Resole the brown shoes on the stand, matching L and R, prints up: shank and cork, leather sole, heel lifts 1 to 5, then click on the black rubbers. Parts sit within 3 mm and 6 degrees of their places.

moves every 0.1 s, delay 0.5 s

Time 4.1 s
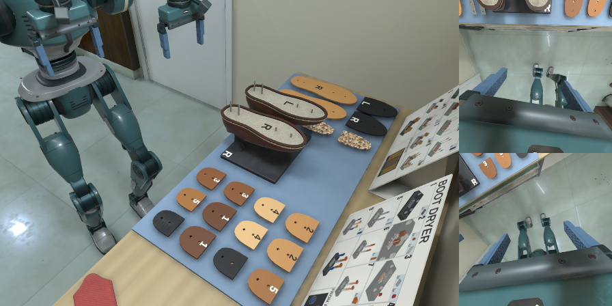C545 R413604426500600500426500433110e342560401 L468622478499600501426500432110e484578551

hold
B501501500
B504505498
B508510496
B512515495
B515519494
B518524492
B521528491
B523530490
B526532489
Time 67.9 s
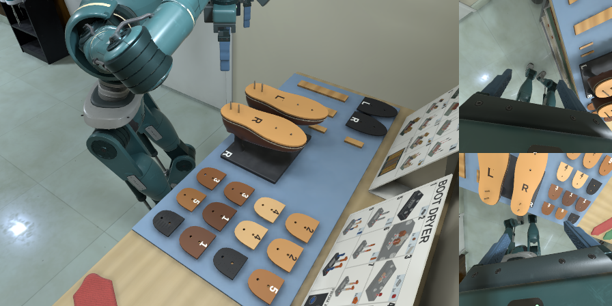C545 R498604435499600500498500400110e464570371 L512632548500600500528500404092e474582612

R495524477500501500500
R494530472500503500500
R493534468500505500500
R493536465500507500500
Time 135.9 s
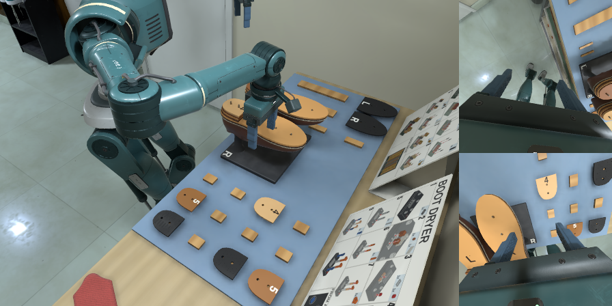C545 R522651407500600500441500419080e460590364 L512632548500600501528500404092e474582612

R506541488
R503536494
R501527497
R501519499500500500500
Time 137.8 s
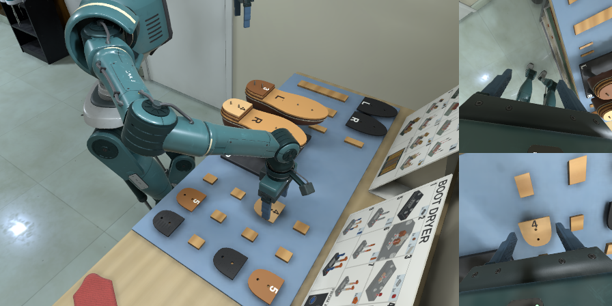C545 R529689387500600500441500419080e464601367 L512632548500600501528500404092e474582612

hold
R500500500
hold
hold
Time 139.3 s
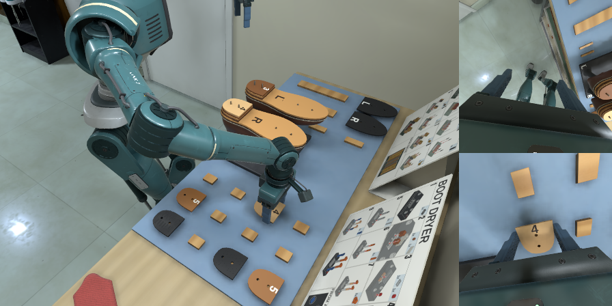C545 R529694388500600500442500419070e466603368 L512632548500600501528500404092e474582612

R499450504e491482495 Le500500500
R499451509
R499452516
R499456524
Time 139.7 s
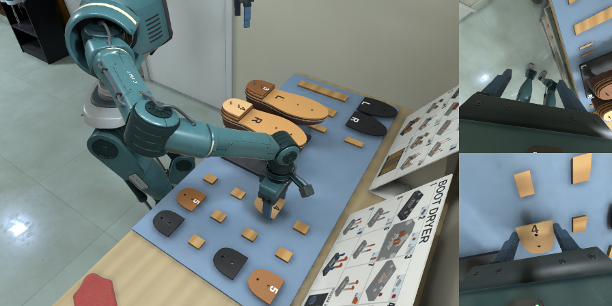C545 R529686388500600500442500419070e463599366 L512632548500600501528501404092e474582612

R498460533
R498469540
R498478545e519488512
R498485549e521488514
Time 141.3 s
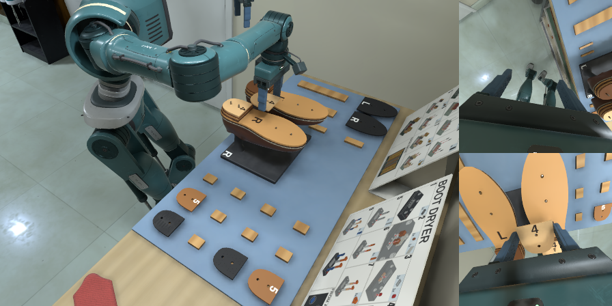C545 R528645451499600500442499419070e489582389 L512632548500600501528501404092e474582612

R500503515
R500503508
R500503503
R500502500
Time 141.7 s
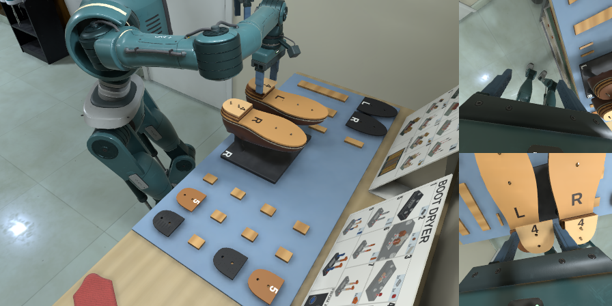C545 R527646469499600500442499419070e497582402 L512632548500600501528501404092e474582612

hold
hold
hold
hold
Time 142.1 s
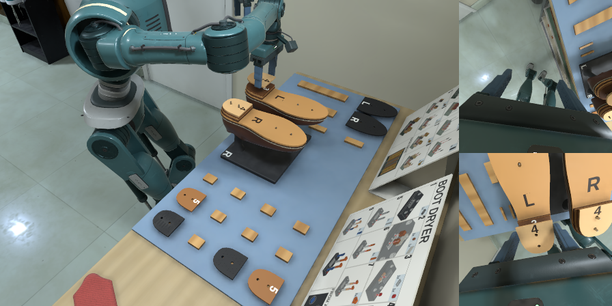C545 R527647475499600500442500419070e499583406 L512632548500600501528501404092e474582612

hold
R500505500500500499500
R500510501
R499512501
R500511500
R500507500
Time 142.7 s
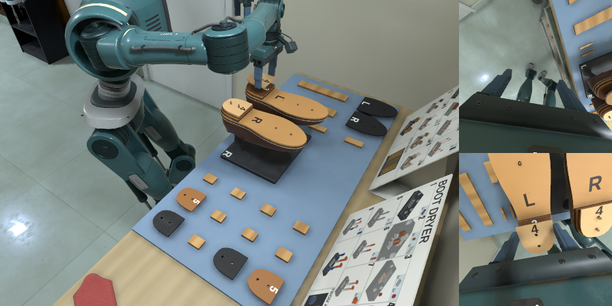C545 R527647475499600500442500419070e499583406 L512632548500600501528500404092e474582612

R500504500
hold
hold
hold
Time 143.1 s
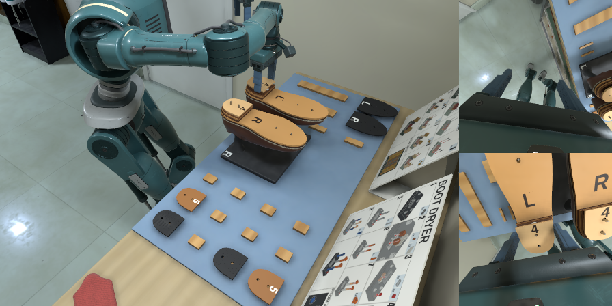C545 R527652476500600500442500419070e499585406 L512632548500600501528500404092e474582612

hold
hold
R500500500500500500510
R500500500500500500508
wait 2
R500496499
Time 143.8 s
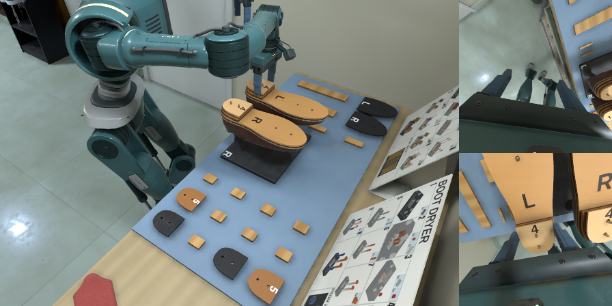C545 R527653476500600500442500419070e499586406 L512632548500600501528500404092e474582612

R501488497
R503483489
R507484478
R510489465e487493475
R511494455
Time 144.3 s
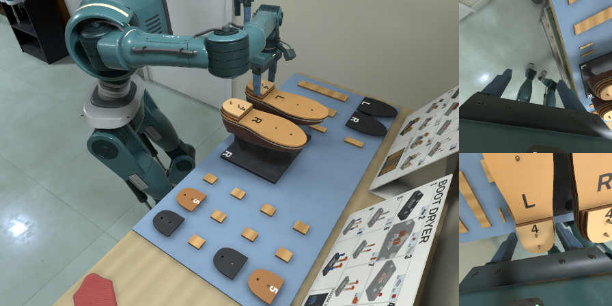C545 R527653475500600500442500419078e499585406 L512632548500600501528501404092e474582612

R509498450
R506502449
R501505448
R495507448
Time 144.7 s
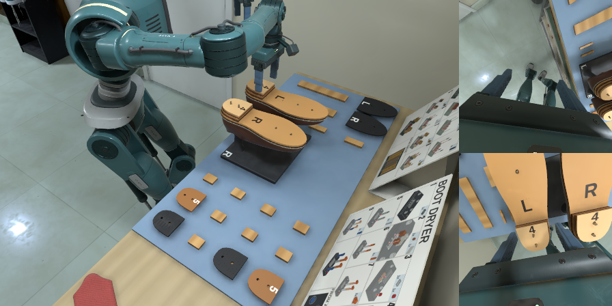C545 R529646469500600500442500419078e495583399 L512632548500600501528500404092e474582612

R489507450e469503468
R483508453
R477508456
R470509458
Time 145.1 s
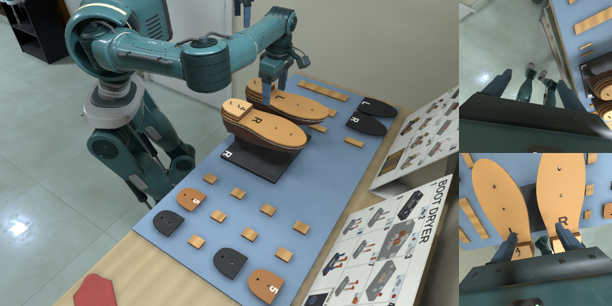C545 R532646447500600500442501419078e485584384 L512632548500600500528500404092e474582612

R465510462
R462510467
R459511471
R457514475
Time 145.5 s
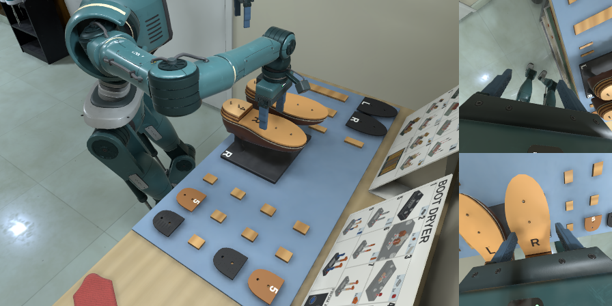C545 R526649425500600500442501419078e470587370 L512632548500600500528500404092e474582612

R456518479
R456522482
R458526485
R460530488
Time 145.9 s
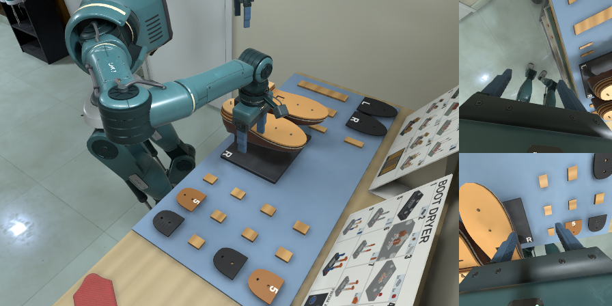C545 R510653410501600500442501419078e449593360 L512632548500600500528500404092e474582612

R466534491
R475535493
R483534496e490502502
R490530497
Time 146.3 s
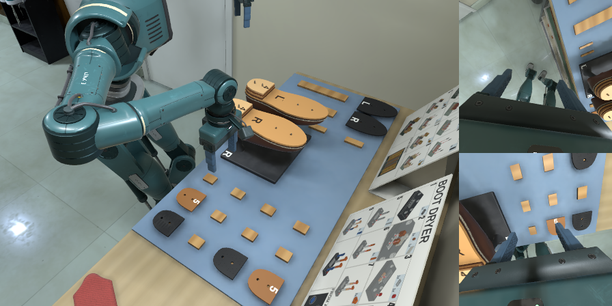C545 R490662401500600500442501419078e426598357 L512632548500600500528500404092e474582612

R496523498
R498517500
R500510500
R500506500
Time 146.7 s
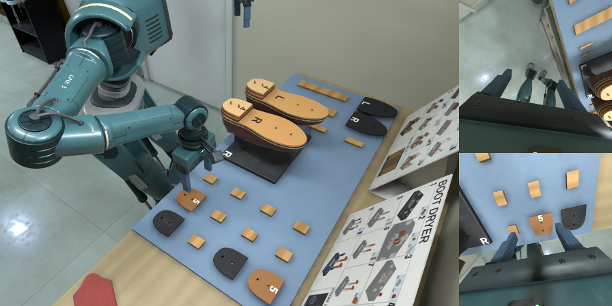C545 R477677398500600500442500418078e416599358 L512632548500600501528500404092e474582612

hold
hold
hold
hold
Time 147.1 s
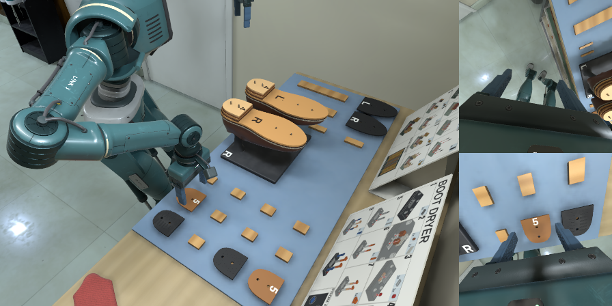C545 R475686398500600500442500419078e419599358 L512632548500600501528500404092e474582612

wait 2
R500507499
R500513499
R500513499
R500511499
R499509500
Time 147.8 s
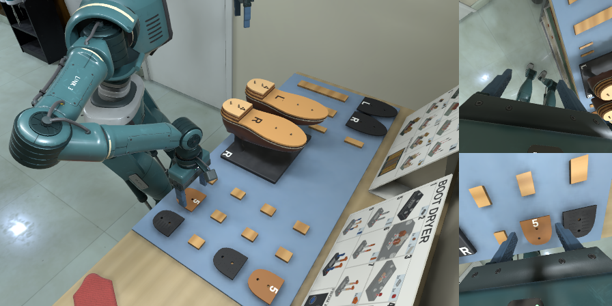C545 R475687398500600500442500419078e419599358 L512632548500600501528501404092e474582612

R500507500
hold
R500501500
hold
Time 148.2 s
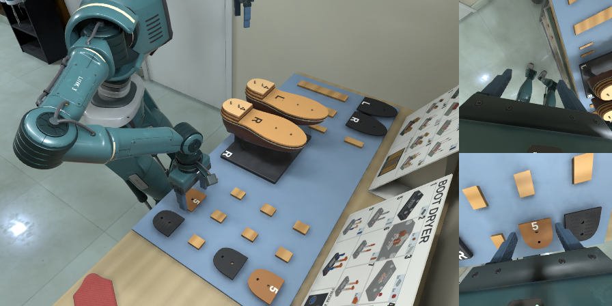C545 R475691397500600500442500419078e422599358 L512632548500600501528501404092e474582612

hold
R500500500500500500482
hold
hold
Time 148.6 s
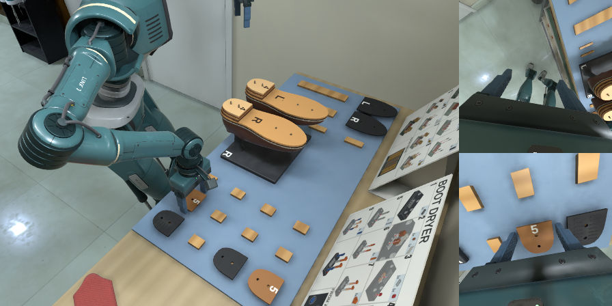C545 R475694397500600500442500419078e424599358 L512632548500600501528500404092e474582612

hold
hold
hold
R500494500
R501484501
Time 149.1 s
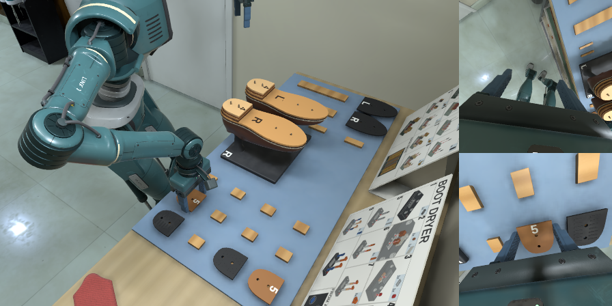C545 R474694397500600500442500419067e424599358 L512632548500600501528500404092e474582612

R505472502
R511462505
R519458509
R526459513
R531462516
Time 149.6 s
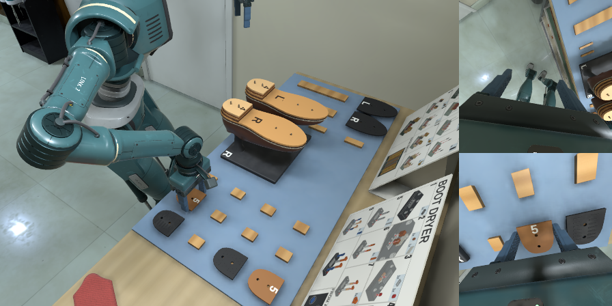C545 R475691397500600500442500419067e422599358 L512632548500600501528501404092e474582612

R535463520
R535466525
R533469529
R531471533
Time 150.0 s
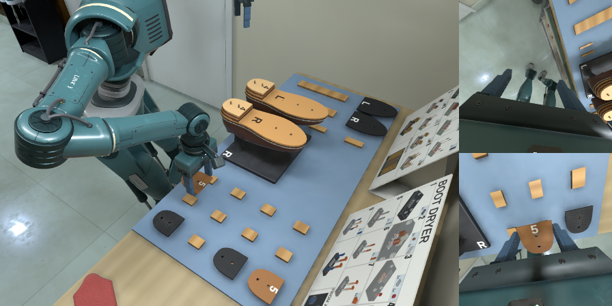C545 R483674401500600500442500418067e424598358 L512632548500600501528501404092e474582612

R527473537
R522474542
R516475545e544483522
R509479546
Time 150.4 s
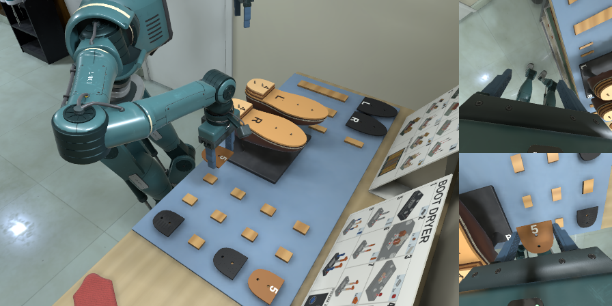C545 R498658411500600500442500419067e443595359 L512632548500600501528501404092e474582612

R502485545
R498493539
R497502532
R496509522
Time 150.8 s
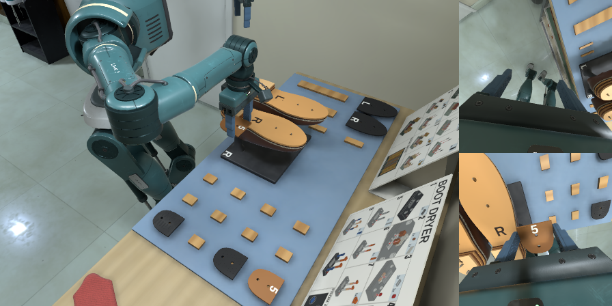C545 R508647428500600500442500419067e464589367 L512632548500600501528501404092e474582612

R498511511500500500500
R499510503
R500507500
hold
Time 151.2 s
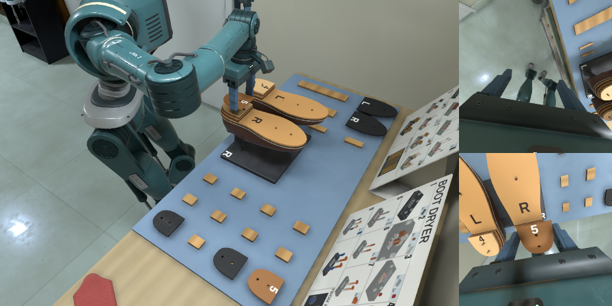C545 R508643446500600500442500419067e478586376 L512632548500600501528501404092e474582612

hold
hold
hold
R500500500
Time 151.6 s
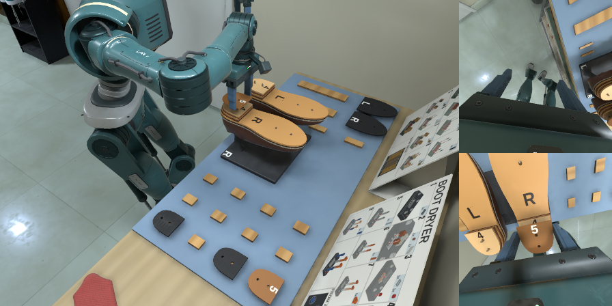C545 R508648449500600500442500419067e480587378 L512632548500600501528501404092e474582612

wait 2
R500504500
R501508499500500499500
R501509499e500500501
R500507500
R500504501
R500502500
hold
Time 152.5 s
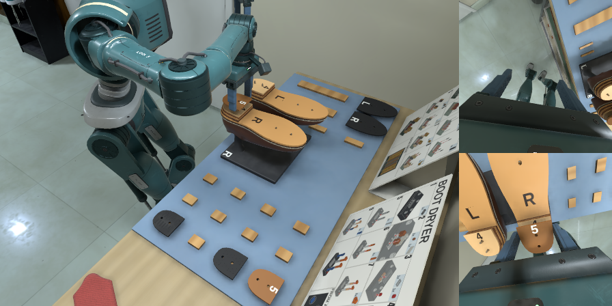C545 R508649449500600500442500419067e480588378 L512632548500600501528500404092e474582612

hold
hold
hold
hold
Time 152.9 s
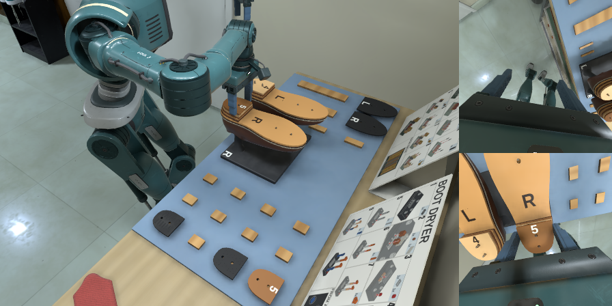C545 R508651449501600500442500419067e480588378 L512632548500600501528500404092e474582612

R500500500499500500510
hold
R500500500500500500500
hold
R500496499
R500487498
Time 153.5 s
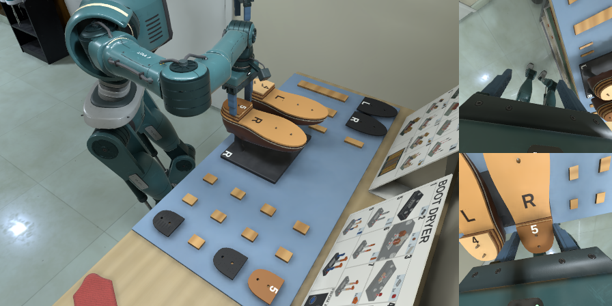C545 R508652448501600499442500419071e481588378 L512632548500600501528501404092e474582612

R502483489500501500500
R503485476500504500500
R505492463500510500500
R506499455500518500500
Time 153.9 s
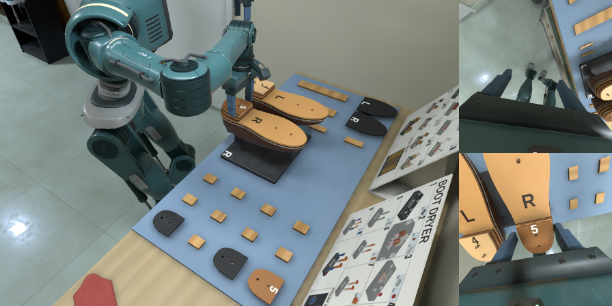C545 R508651448501600499442500419077e480588378 L512632548500600501528501404092e474582612

R507504452500526500500
R506507455501532500500
R506508459500535500500e473504485
R506509460500537500500
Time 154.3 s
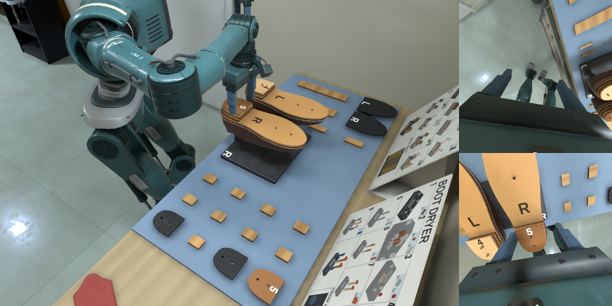C545 R509645439501600499436500423077e473587372 L512632548500600501528500404092e474582612

R506509461500537500500
R505510461500537500500
R505509462500536499500
R505509462500536500500
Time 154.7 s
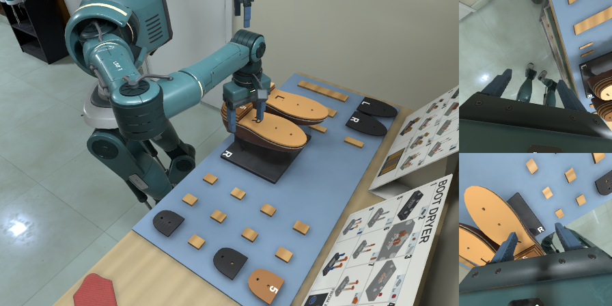C545 R511648419500600500409500459077e459590364 L512632548500600501528500404092e474582612

R506509462500536500500
R506509462500537500500
R505509462500536499500
R505509462500536499500
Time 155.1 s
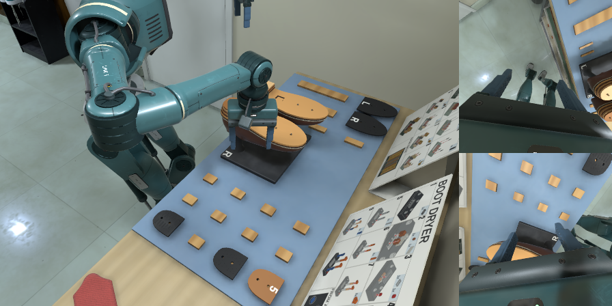C545 R514652402501600500401501514077e450593361 L512632548500600501528500404092e474582612

R505509461500537500500
R506509462500537500500
R506510462500536500500
R506509463500536500500
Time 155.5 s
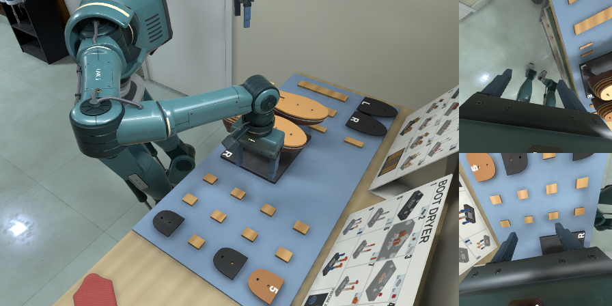C545 R516656385500600500423500564077e444595359 L512632548500600501528500404092e474582612

R506511463500536500500
R506513463500536500500e506498501 Le500501500
R505516462500536500500
R506518460500534499500
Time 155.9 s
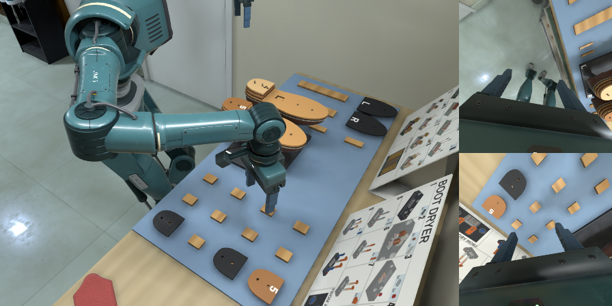C545 R518660368500600500470500595077e443596359 L512632548500600501528500404092e474582612

R505525462500529500500
R505529467500522500500
R504530475499514500500
R503528483499507500500
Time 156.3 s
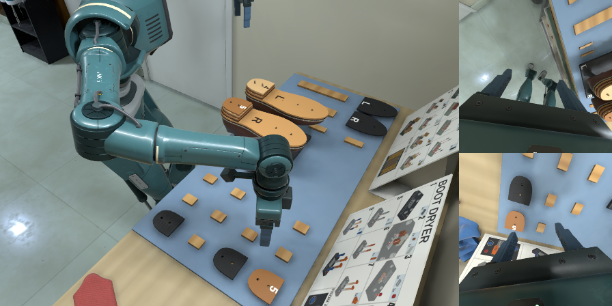C545 R520665351500600500524500597077e446596359 L512632548500600501528500404092e474582612

R502524491500503499500
R501518497
R500511499
R500505500
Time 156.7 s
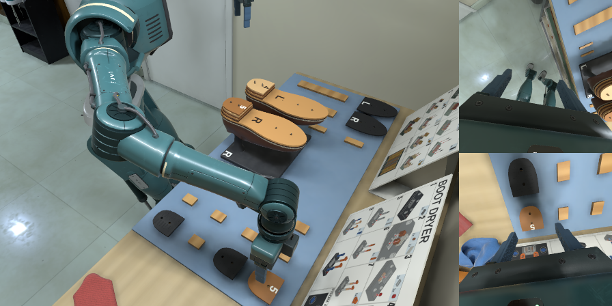C545 R521677337500600500556500583077e454599362 L512632548500600501528500404092e474582612

R500502500
hold
hold
R500500500
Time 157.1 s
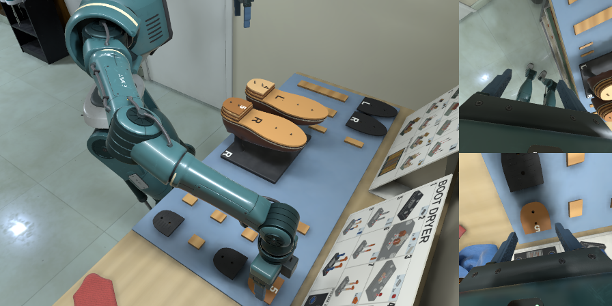C545 R522686334500600500558500581077e458603364 L512632548500600501528500404092e474582612

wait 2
R501507500
R503514500499500501500
R503516500
R501514500
R500511500
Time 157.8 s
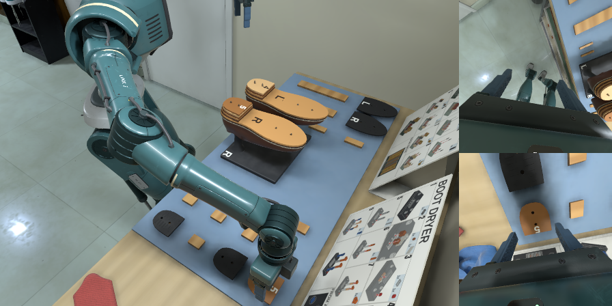C545 R522686334501600500558500581077e458603364 L512632548500600501528501404092e474582612

R501507500
R500504500
hold
hold
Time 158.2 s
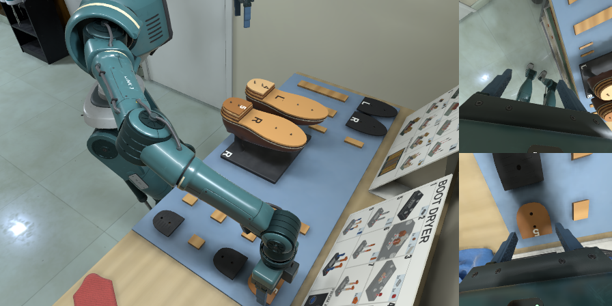C545 R522692334499600499558501581077e461606366 L512632548500600501528500404092e474582612

hold
R500500500500500500482
hold
hold
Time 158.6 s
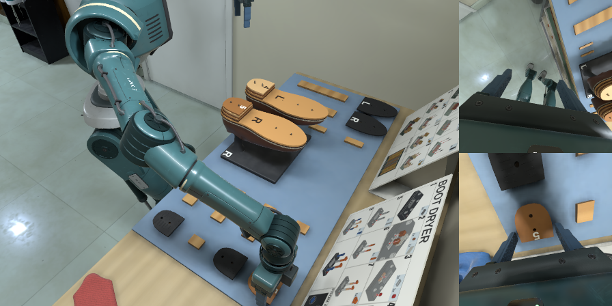C545 R523694334500600499558501581077e462607366 L512632548500600501528500404092e474582612

hold
hold
hold
R500494500
R500484500
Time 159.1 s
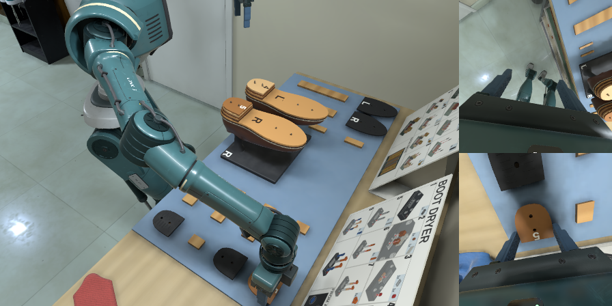C545 R523694334500600499558501581067e462607366 L512632548500600501528500404092e474582612

R500472504
R500462512
R499458521
R499460531
R500466539
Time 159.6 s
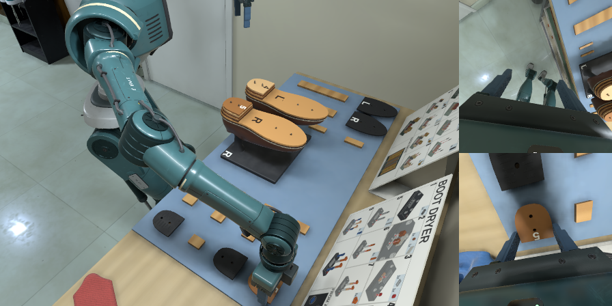C545 R523691334500600499558501581067e461605365 L512632548500600501528501404092e474582612

R501471545e489489496
R501477548e494491498 Le499497500
R500482550e499494500
R500485551
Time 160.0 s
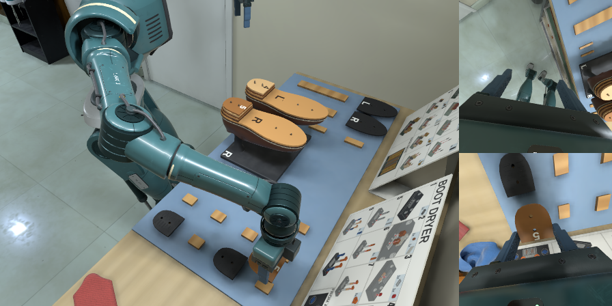C545 R523674343500600499558501581067e452598361 L512632548500600501528501404092e474582612

R501486552
R501487553
R501487553
R501487552
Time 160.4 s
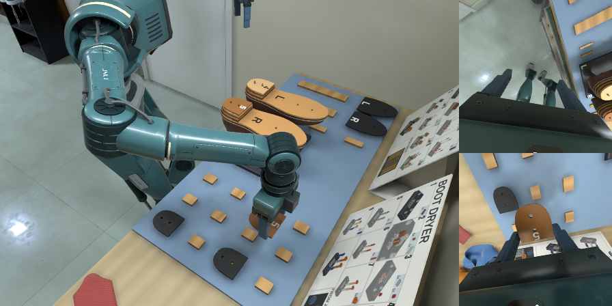C545 R523664363500600499558501581067e449595360 L512632548500600501528501404092e474582612

R501487552e520491509
R500487553
R500487552
R501487551
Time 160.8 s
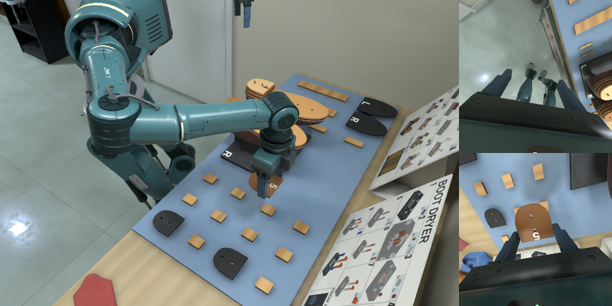C545 R524658387500600499558501581067e453593362 L512632548500600501528501404092e474581612

R501487552
R500487553
R500487551
R501488551e529488527
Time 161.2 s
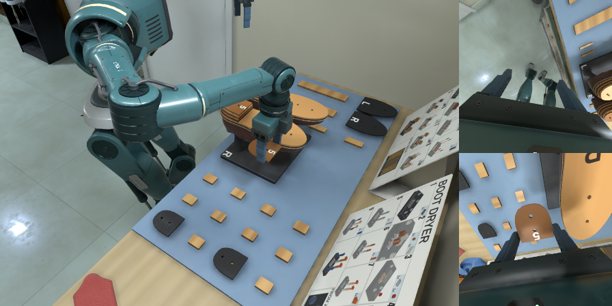C545 R525652409500600499558501581067e463590366 L512632548500600501528501404092e474582612

R501488552e529486531
R501489553
R501490552
R500493550
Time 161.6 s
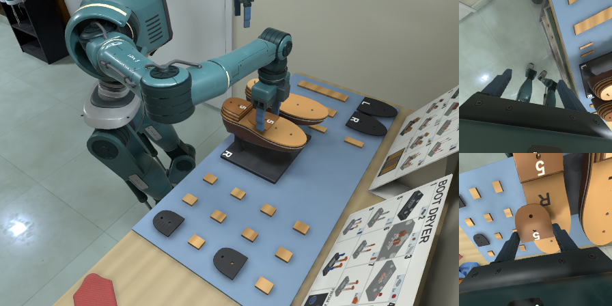C545 R525646432499600499558501581067e476586375 L512632548500600501528501404092e474582612

R501498547
R501504540
R500510531
R500514519
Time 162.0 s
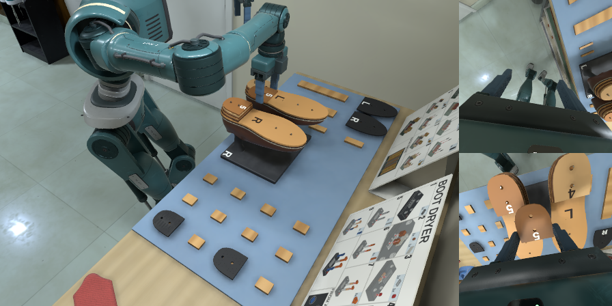C545 R526641455499600499559501581067e489581390 L512632548500600501528501404092e474582612

R500514509
R501510503
R500506500
R500503500
